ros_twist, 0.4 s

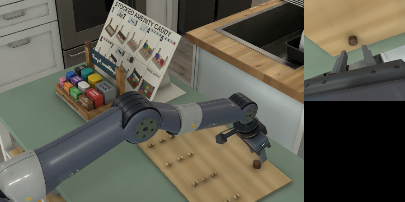R 826 -119 64, 41 -9 -91, 21 98 0, 39. Base. Camera -34 -674 963, 51 63 -59, 78 -62 0

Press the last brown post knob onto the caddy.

twist: {linear: {x: 0.009, y: -0.004, z: -0.067}, angular: {x: -0.02, y: -0.01, z: 0.02}}
gripper: {position: 0.039}
cmd_vel: {linear: {x: 0.000, y: 0.000}, angular: {z: 0.000}}
